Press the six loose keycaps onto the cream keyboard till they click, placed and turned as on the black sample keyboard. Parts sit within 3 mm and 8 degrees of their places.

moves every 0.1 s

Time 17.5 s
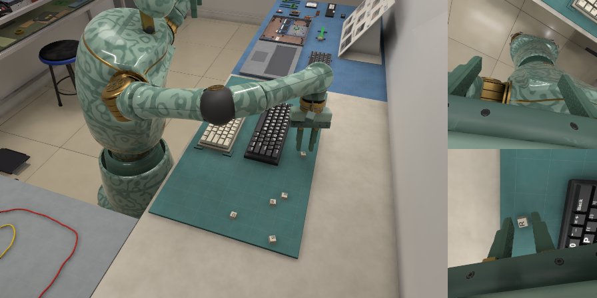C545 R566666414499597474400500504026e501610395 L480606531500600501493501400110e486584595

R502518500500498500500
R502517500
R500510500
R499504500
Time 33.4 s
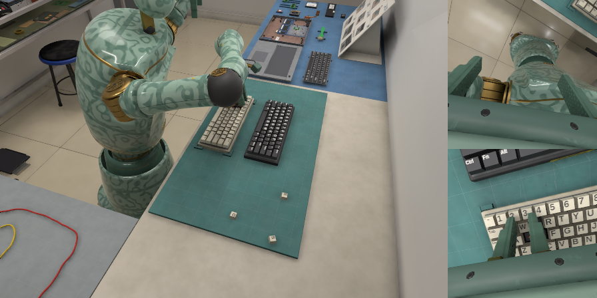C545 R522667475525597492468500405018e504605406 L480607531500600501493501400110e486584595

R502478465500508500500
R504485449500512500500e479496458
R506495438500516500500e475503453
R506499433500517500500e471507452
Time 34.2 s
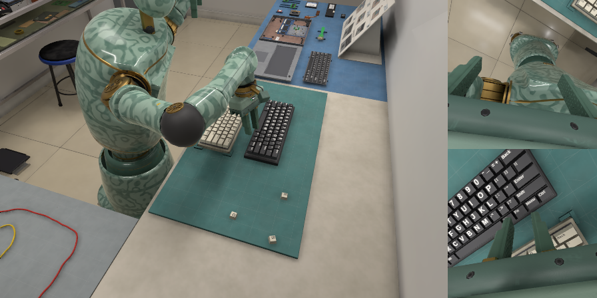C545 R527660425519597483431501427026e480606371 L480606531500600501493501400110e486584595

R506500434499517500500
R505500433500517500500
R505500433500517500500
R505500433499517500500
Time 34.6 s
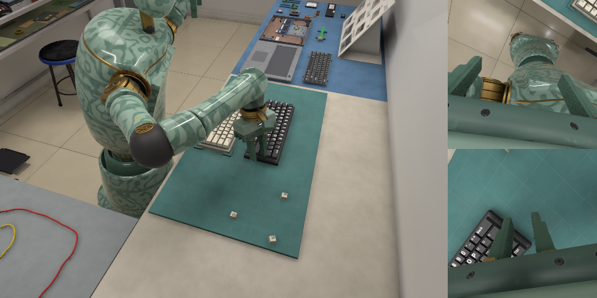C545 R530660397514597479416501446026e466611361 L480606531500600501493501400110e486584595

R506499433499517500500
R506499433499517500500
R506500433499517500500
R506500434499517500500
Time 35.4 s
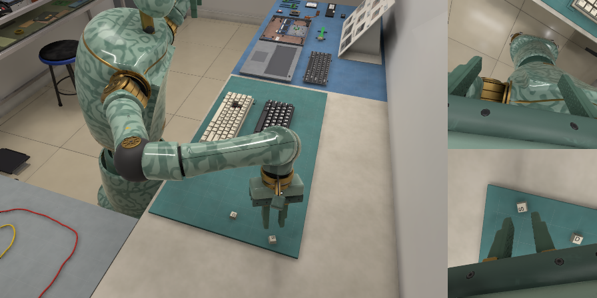C545 R534662347503597475401500488026e460616357 L480606531500600501493501400110e486583595

R501510487
R501505496
hold
R500500500
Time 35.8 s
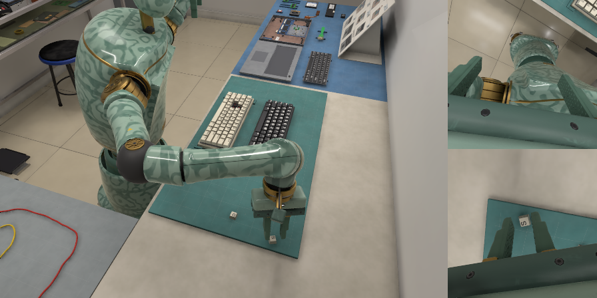C545 R535666341502597475400500492026e461617357 L480606531500600501493501400110e486583595

hold
R499501500
R500508499
R500516498499499500500
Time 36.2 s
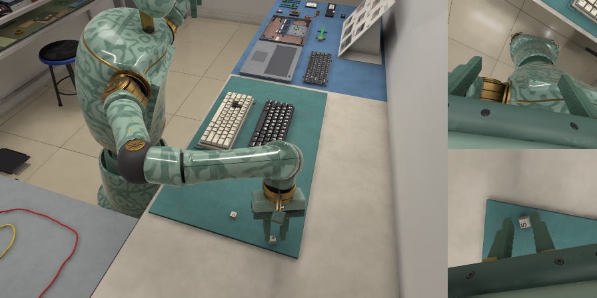C545 R535669341502597474400500492026e461617357 L480606531500600501493501400110e486583595

R500515499
R499510500
R499504500
hold
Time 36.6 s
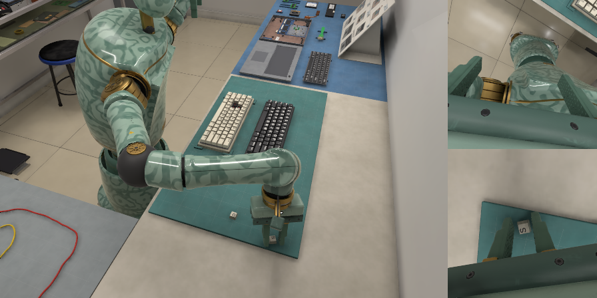C545 R535673341502596474400500491026e461619356 L480606531500600501493501400110e486583595

hold
R500499500500500500486
hold
hold
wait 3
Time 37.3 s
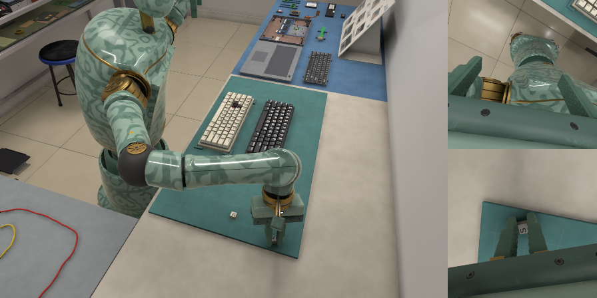C545 R535673341502596474400500491015e461619357 L480606531500600501493501400110e486583595

hold
hold
R499493501500500499496
R499485503
R497474511501501500500
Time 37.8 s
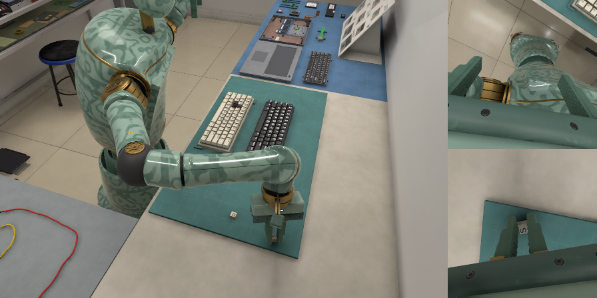C545 R535671341503596474400500491015e460618356 L480606531500600501493501400110e486583595

R496468521500502501500
R494474538500503501500
R492485552500505501500
R490494559500506500500
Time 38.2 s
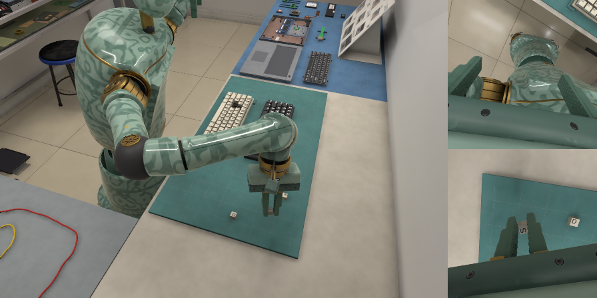C545 R533660353502596474400500495015e460614357 L480606531500600501493501400110e486583595

R490498561501505500500
R490500562501505501500
R490500562501506501500e519491511
R490500561501506501500e521489513
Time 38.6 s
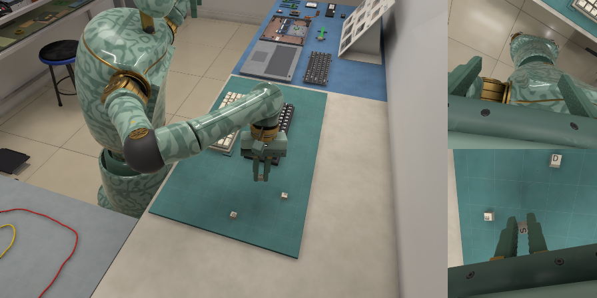C545 R528659382499596473400500504015e466611360 L480606531500600501493501400110e486583595

R489500561501506501500e525492515
R490500561501506500500e529495518
R490500562501506500500e532497523
R490500562501505501500e533498525
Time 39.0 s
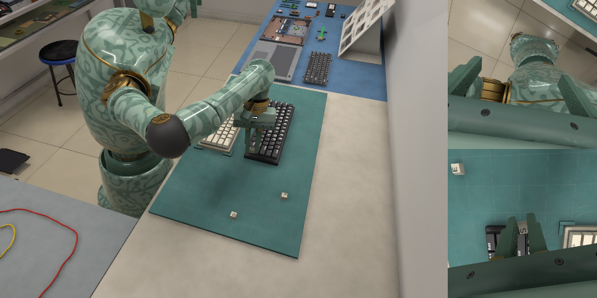C545 R524659408497596474401501513015e477608368 L480606531500600501493501400110e486583595

R489500562501505501500e536500531
R489500562500506500500
R490501562500506500500
R490501562501505500500
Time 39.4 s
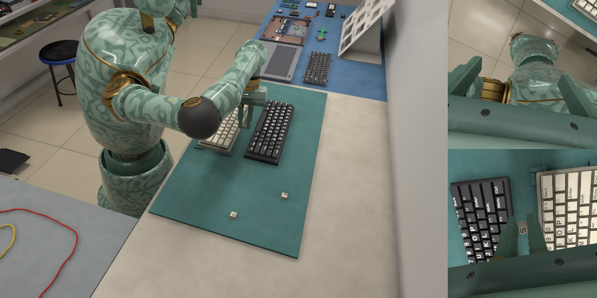C545 R520659432495596473402501520015e492608383 L480606531500600501493501400110e486583595

R490500562501505500500
R490500562501506501500
R490502560501506501500
R491505552501505500500e519512544
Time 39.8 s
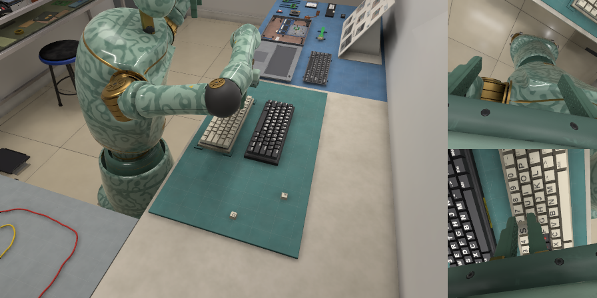C545 R516659461492596474404500529015e504609404 L480606531500600501493501400110e486583595

R493507542501504500500
R495509527
R497509514501501500500
hold
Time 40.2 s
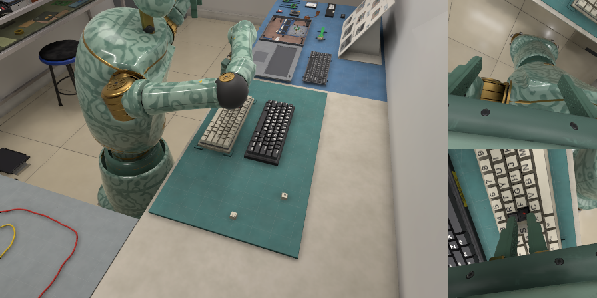C545 R514663473491596475405500532015e508613415 L480606531500600501493501400110e486583595

R499501502
hold
R500500500
hold
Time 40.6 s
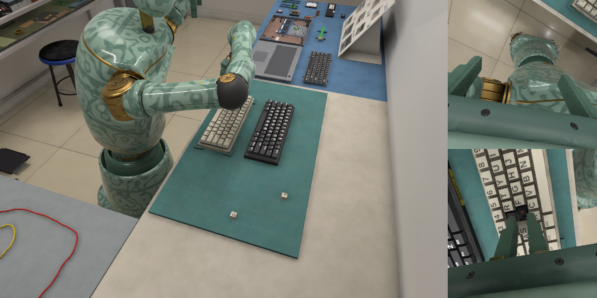C545 R514663474491597475405500532015e509614415 L480606531500600501493501400110e486583595

hold
hold
R499500499
hold
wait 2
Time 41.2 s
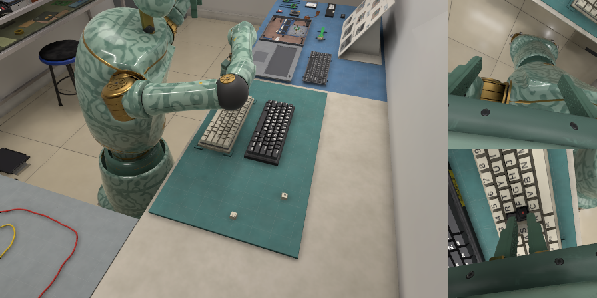C545 R514664474491597475405500533015e509614415 L480606531500600501493501400110e486583595

R499504500
R498509500
R499509500
R499506500
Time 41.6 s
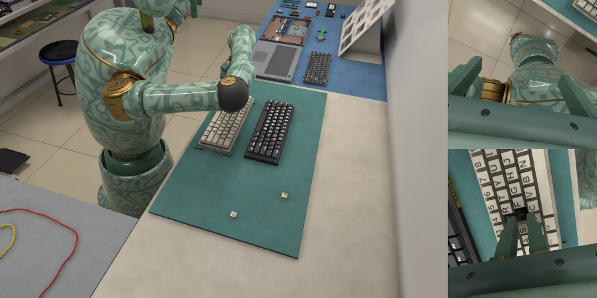C545 R513666474491597475405500532015e509616415 L480606531500600501493501400110e486583595

hold
hold
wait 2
R500499500500500500519
hold
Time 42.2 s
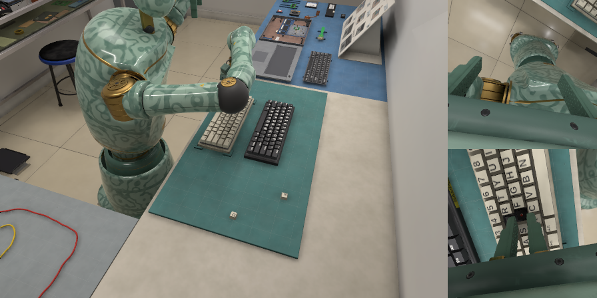C545 R513667474491597475405500532026e509616415 L480606531500600501493501400110e486583595

hold
hold
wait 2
R499493501500500500473
R500488501
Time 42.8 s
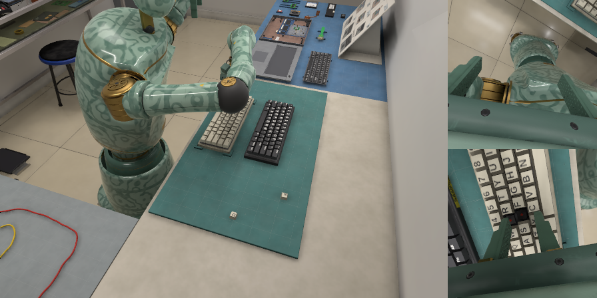C545 R513666474491597475405500532022e509616415 L480606531500600501493501400110e486583595

R500493501
R499502500
R499507500
R500507500
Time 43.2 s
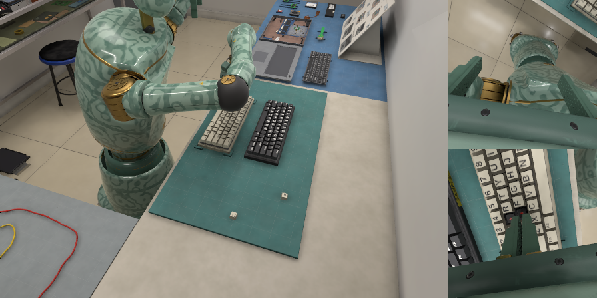C545 R513666474491597475405500532003e509615415 L480606531500600501493501400110e486583595

R500506500
R499505500
R499505500
R500506500
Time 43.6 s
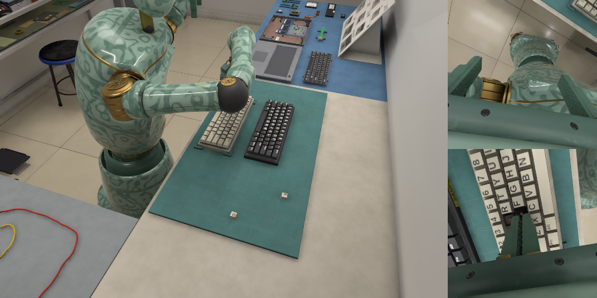C545 R513667474491597475405500533003e509616415 L480606531500600501493501400110e486583595

hold
hold
R499506500500500500500
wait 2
R500499498500500500523
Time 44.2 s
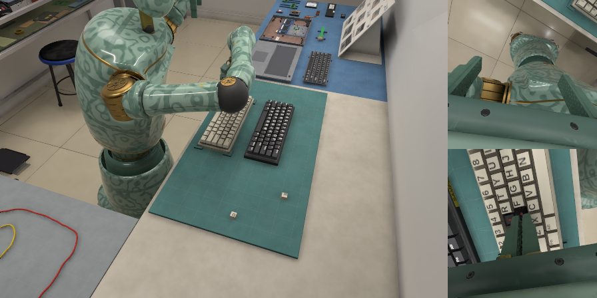C545 R513667474492597475406500533003e509616415 L480606531500600501493501400110e486583595

R501491494
R505482481
R509478467500499500500
R514485452e484489458
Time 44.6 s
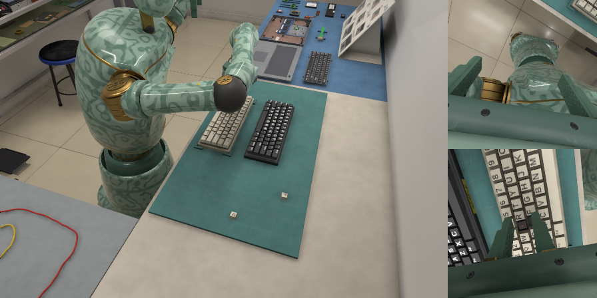C545 R516661466492597476405500532026e506611408 L480606531500600501493501400110e486583595

R518494441500499500500e480495452
R519499437500498500500
R519500436
R519499437499499500500
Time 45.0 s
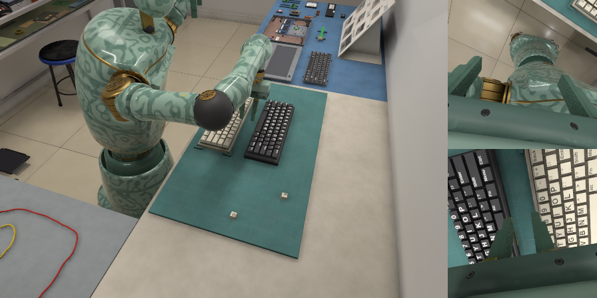C545 R523660444492597476405500530026e496609388 L480606531500600501493501400110e486583595

R520499437499498500500
R520500436
R520500436500498499500
R519499437
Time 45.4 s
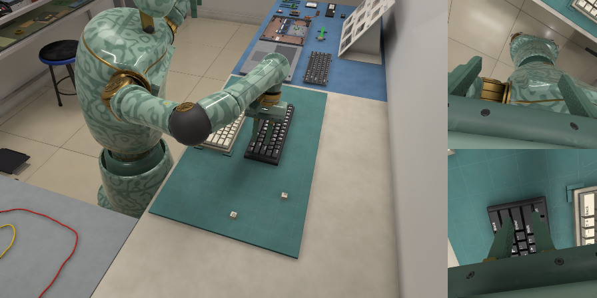C545 R533660413492597476404499528026e485608374 L480606531500600501493501400110e486583595

R520499437499499499500
R520500437499498500500
R519502438
R516507447499499499500
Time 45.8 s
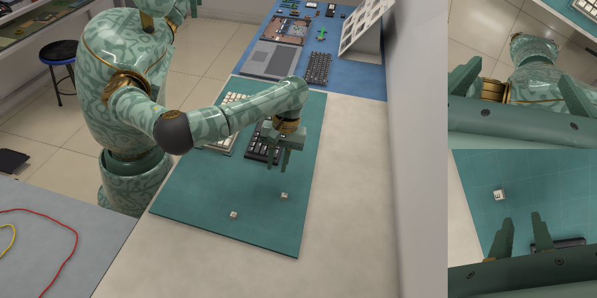C545 R541660389492597476403499526026e479609369 L480606531500600501493501400110e486583595

R513511459
R508512475
R504511488
R502506496
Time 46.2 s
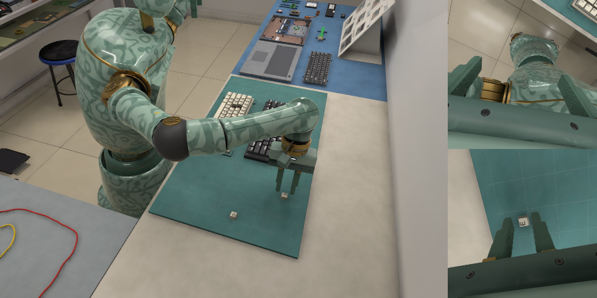C545 R545665374493597476403499526026e478612368 L480606531500600501493501400110e486583595

R500502499499499500500
hold
R500499500
R500500500
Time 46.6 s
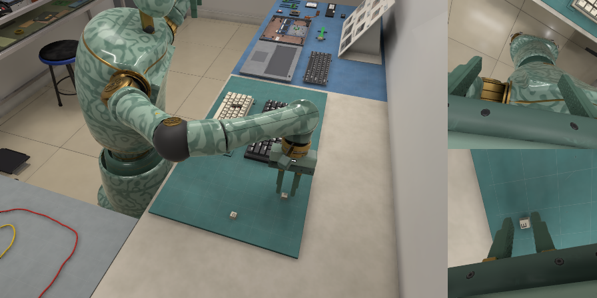C545 R546666373493597475403500525026e479612368 L480606531500600501493501400110e486583595

R500508501500501500500
R500517502500502500500
R500516501
R500510500
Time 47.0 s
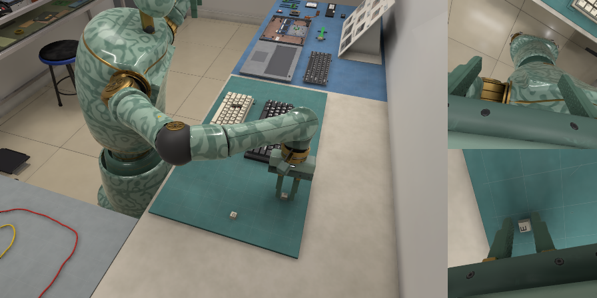C545 R546672374493596475404499526026e479614368 L480606531500600501493501400110e486583595

R499504500
hold
hold
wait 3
R500499501
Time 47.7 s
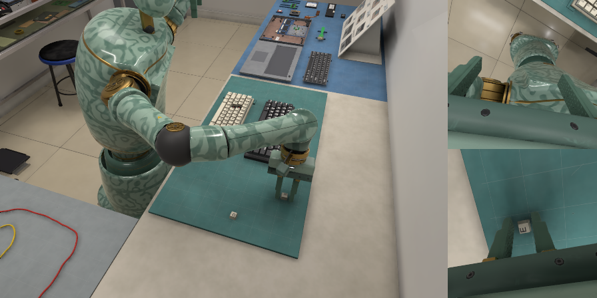C545 R546673374493597475404500526026e479615367 L480606531500600501493501400110e486583595

hold
hold
hold
R499499500500500500486
hold
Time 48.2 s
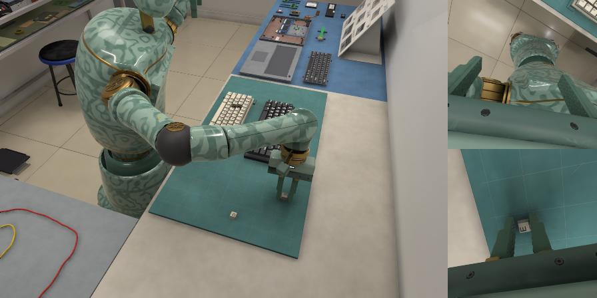C545 R546673374493597475404500526015e479615368 L480606531500600501493501400110e486583595

R499500500500500500496
hold
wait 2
R499493501
R499484503
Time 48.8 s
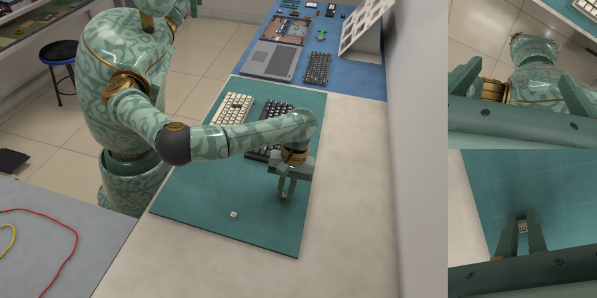C545 R546672374493597475404500526014e479615368 L480606531500600501493501400110e486583595

R497473511
R493466522e498487503
R488474539e500489504
R484487553500501500500
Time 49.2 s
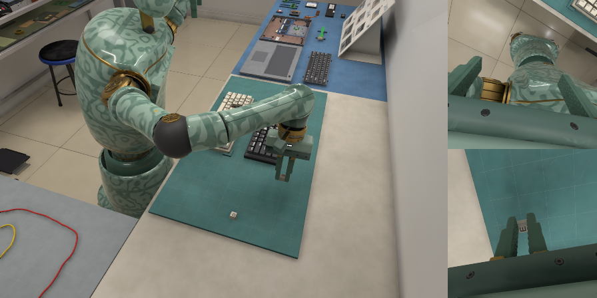C545 R543660384493597475404500526014e479609369 L480606531500600501493501400110e486583595

R482495560
R481499562500501501500
R480500563501501501500
R480500562501501501500
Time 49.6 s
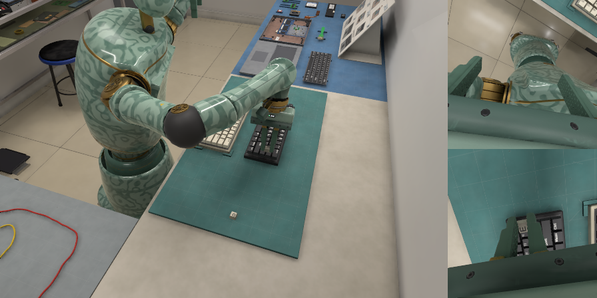C545 R536659407493596474404501528014e485607375 L480606531500600501493501400110e486583595

R481500562501501501500
R481500562
R481500562501501500500
R481500563501502500500e527506537
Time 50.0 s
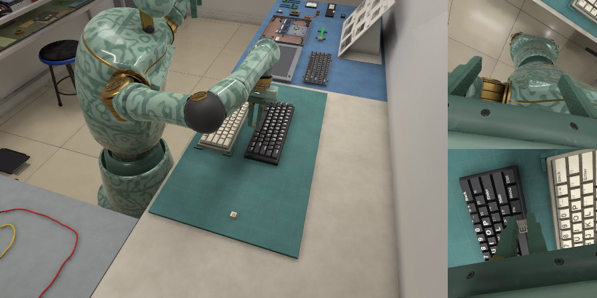C545 R527659436493596475404501529014e495607387 L480606531500600501493501400110e486583595

R481501562e526508540
R481502561e524508544
R483504553500501501500e520509542
R487507542
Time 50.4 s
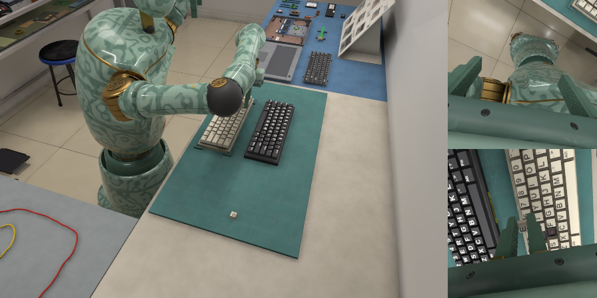C545 R520659459492596475405500530014e505610405 L480606531500600501493501400110e486583595

R492509527
R495509514
R497505506
hold
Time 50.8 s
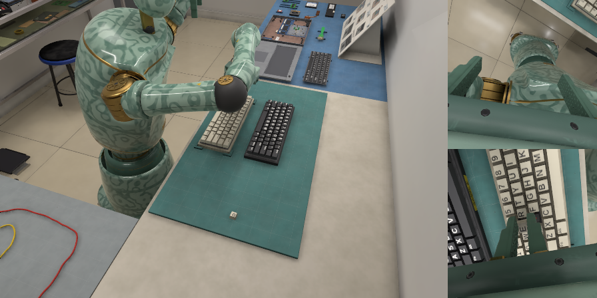C545 R517663469492596475405500531014e508613411 L480606531500600501493501400110e486583595

hold
hold
R500506500
R500511500
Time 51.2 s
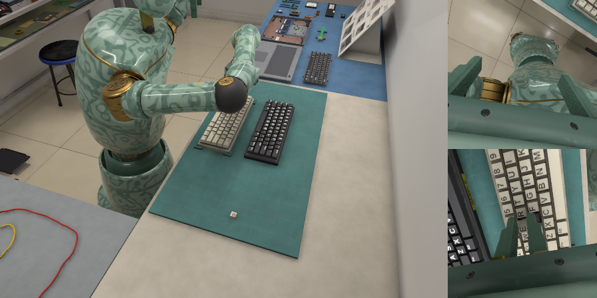C545 R517664469491596475405500531014e508614411 L480606531500600501493501400110e486583595

R500510500
R500506499
hold
R499501500
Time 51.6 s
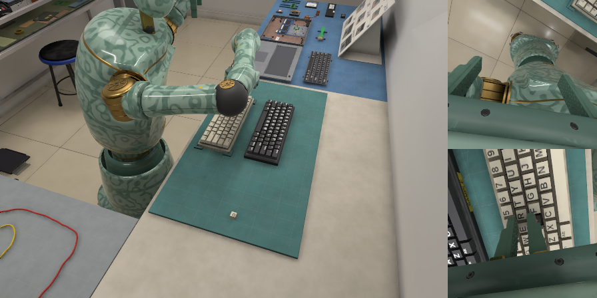C545 R517667469492596475405500531014e508616411 L480606531500600501493501400110e486583595

hold
hold
R500499500500500500520
hold
hold
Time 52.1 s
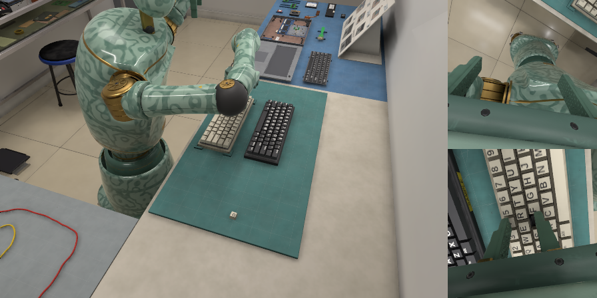C545 R517667469492596475405500531034e508616411 L480606531500600501493501400110e486583595

R499500500
hold
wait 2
R499493500500500500472
R499488500
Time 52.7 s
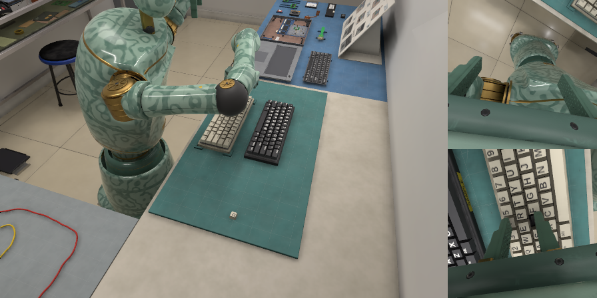C545 R517667469492596475405500531033e508615411 L480606531500600501493501400110e486583595

R500493500
R500502500
R499506500
R499506500
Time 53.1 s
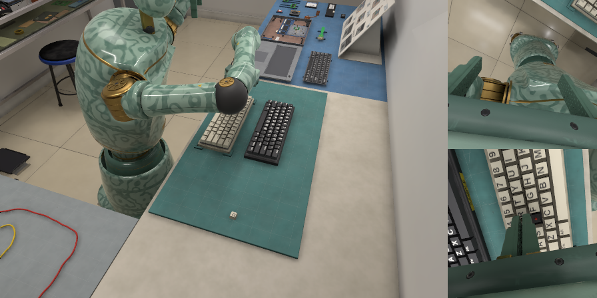C545 R517666469492596475405500531003e508615411 L480606531500600501493501400110e486583595

R500506500
R500506500
R500506500
R500507500
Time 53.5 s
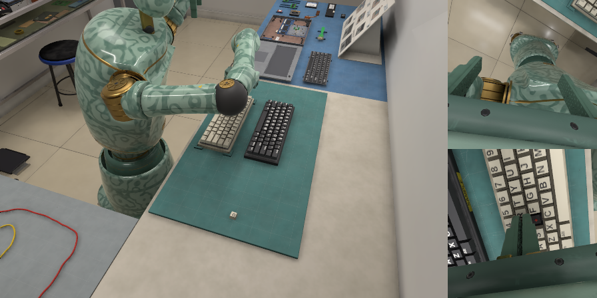C545 R517667469492596475405500531003e508616411 L480606531500600501493501400110e486583595

hold
hold
R500500498500500500523
R499493495
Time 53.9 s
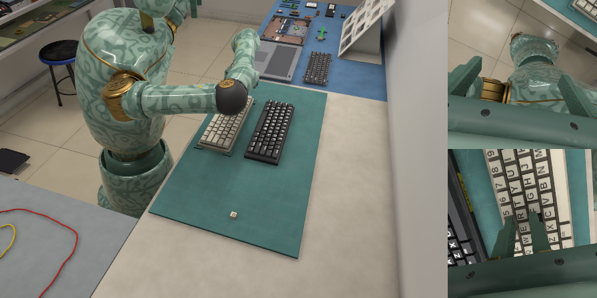C545 R517667469492596475405500531026e508615411 L480607531500600501493501400110e486584595

R498484483
R497477468
R495484453500501500500
R495494443500502500500e476498449
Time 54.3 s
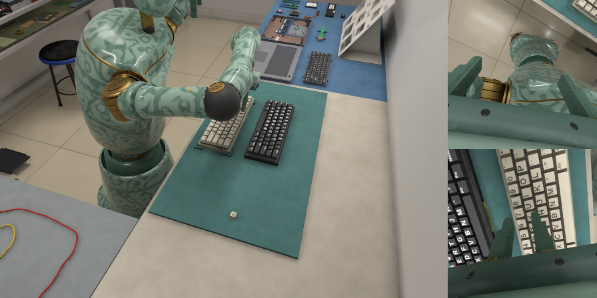C545 R516660456492597475405500532026e503610399 L480606531500600501493501400110e486583595

R495499438e471503447
R496499438500501500500e466501450
R495499439e461498453
R495500438499501500500
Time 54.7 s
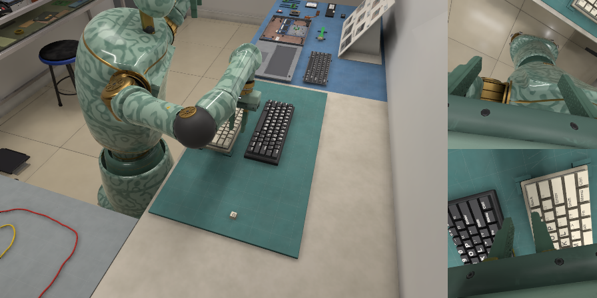C545 R514660427492597476406500533026e488611377 L480606531500600501493501400110e486584595

R495500438499502500500
R495500439
R495499439
R496499438499501500500
